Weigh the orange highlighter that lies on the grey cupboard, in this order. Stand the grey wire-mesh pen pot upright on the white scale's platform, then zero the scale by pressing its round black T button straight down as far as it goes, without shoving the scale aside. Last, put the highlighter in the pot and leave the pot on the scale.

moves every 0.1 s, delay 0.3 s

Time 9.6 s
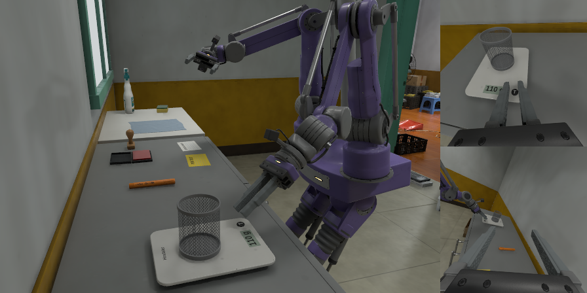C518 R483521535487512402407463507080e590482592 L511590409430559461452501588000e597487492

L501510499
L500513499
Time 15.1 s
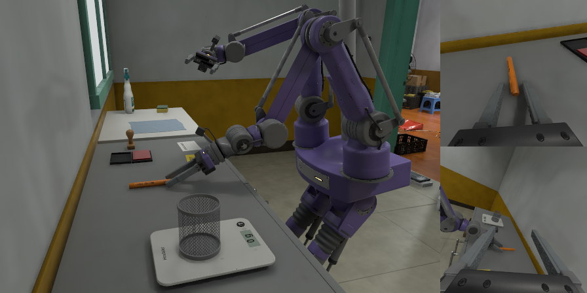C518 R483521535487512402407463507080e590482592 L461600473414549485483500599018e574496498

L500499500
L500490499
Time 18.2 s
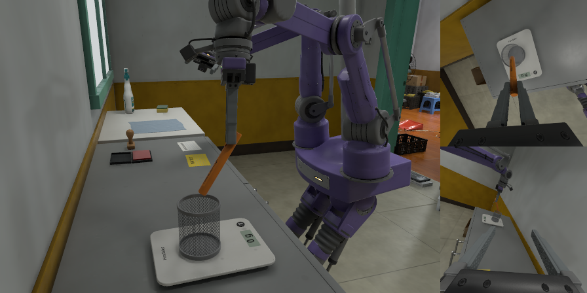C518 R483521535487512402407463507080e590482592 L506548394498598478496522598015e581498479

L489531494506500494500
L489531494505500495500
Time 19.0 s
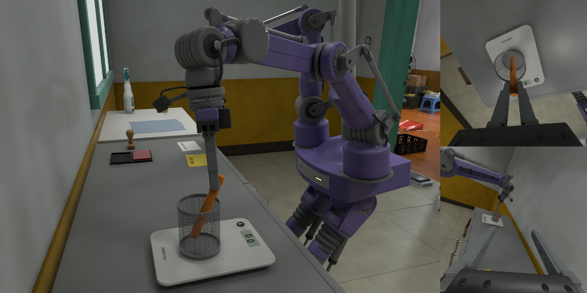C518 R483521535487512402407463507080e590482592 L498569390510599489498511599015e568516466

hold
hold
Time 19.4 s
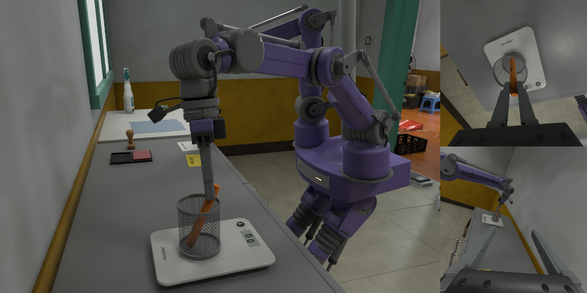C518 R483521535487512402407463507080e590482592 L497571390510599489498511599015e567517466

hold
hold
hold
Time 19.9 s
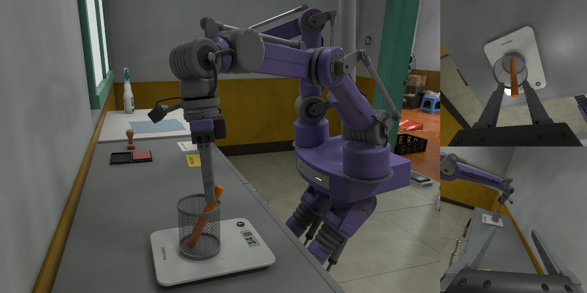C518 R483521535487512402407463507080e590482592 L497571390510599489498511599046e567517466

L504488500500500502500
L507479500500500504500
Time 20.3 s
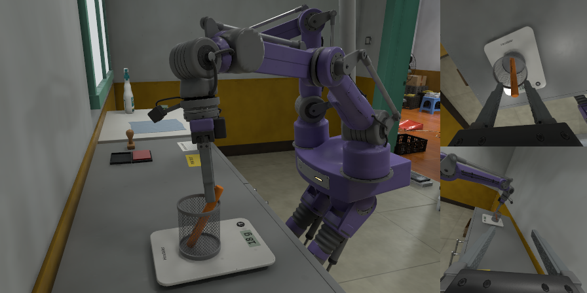C518 R483521535487512402407463507080e590482592 L497570390510599489498511599046e568516466

L519465500500501511500
L521466500500501513500
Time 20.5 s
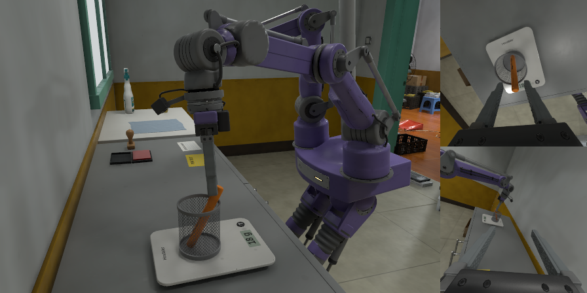C518 R483521535488512402407463507080e590482592 L500563390506599489498511599046e571512468

L522468501500502514500
L519473501500502512500
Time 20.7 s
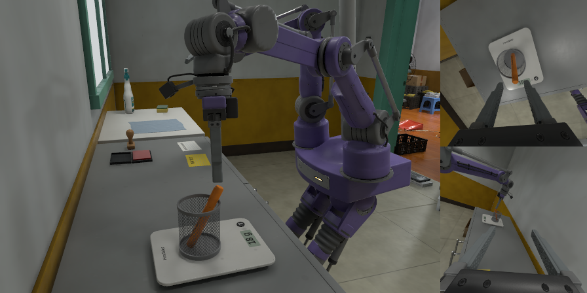C518 R483521535488512402407463507080e590482592 L503556390498599489498511599046e576506471

L514481500500501509500
L508490499500500505500
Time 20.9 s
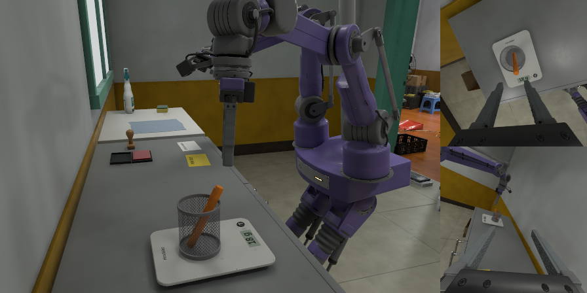C518 R483521535488512402407463507080e589482592 L508549390488599489498511599046e583499475

L503496500
hold
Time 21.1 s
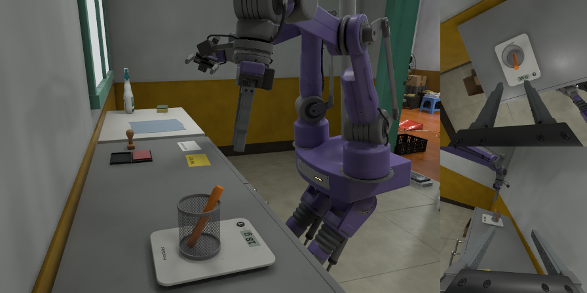C518 R483521535488512402407463507080e589482592 L511545391481598489498511599046e587495478

hold
hold
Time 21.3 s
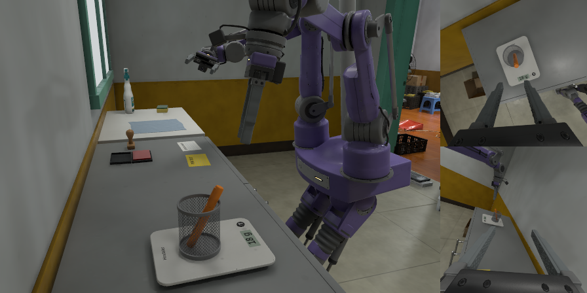C518 R483521535488512402407463507080e590482592 L512544390479597489498511599046e588495478

hold
hold
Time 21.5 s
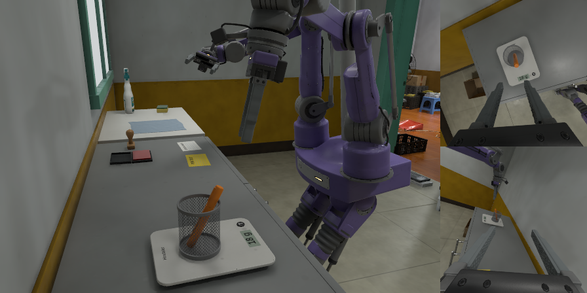C518 R483521535488512402407463507080e590482592 L512544391479597489498511599046e588495478

hold
hold
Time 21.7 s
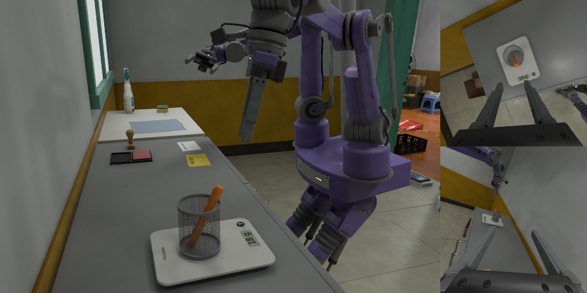C518 R483521535488512402407463507080e590482592 L512544391479597489498511599046e588495478

hold
hold
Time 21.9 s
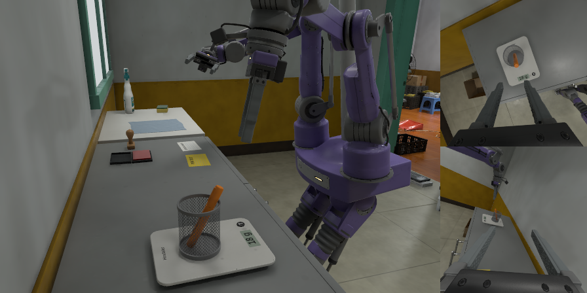C518 R483521535487512402407463507080e590482592 L512544391479597489498511599046e588495478

hold
hold
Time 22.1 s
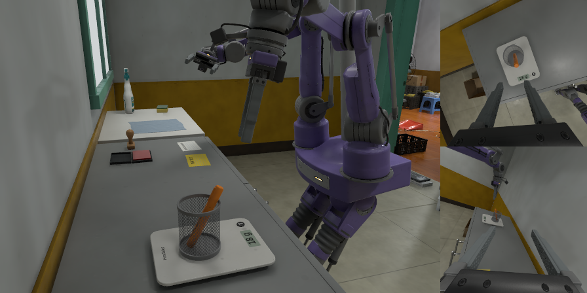C518 R483521535487512402407463507080e590482592 L512544391479597489498511599046e588495478

done
